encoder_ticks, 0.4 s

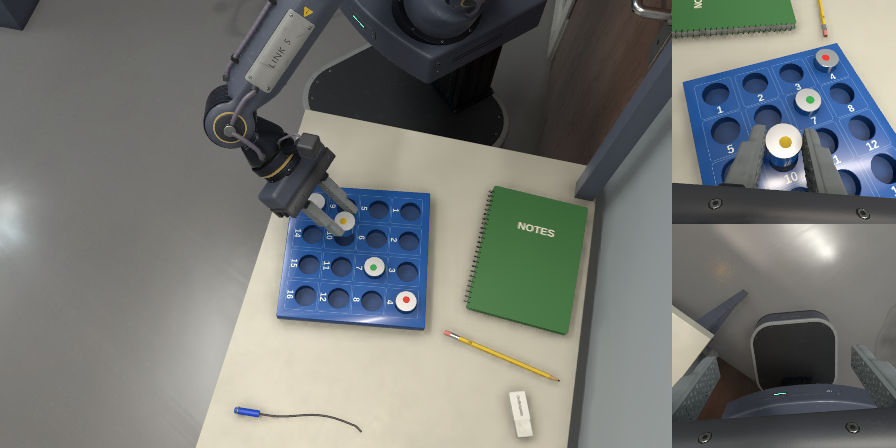R joints -46 35 -10 62 -10 95 38, 445 26 1082, 0 0 -100, 0 -100 0, 110. L joints -8 40 -26 87 -48 77 -49, 439 443 879, -36 63 -69, 87 50 0, 30. Torso joints 419. Camera 615 793 1758, -17 -36 -92, -86 51 -4
1526,2450,1938,2753,1930,3133,2475,110,1955,2501,1751,3035,1497,2925,1485,30,419

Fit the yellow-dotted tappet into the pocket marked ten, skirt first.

1525,2450,1938,2753,1930,3133,2475,110,1955,2542,1744,3022,1487,2931,1505,0,419
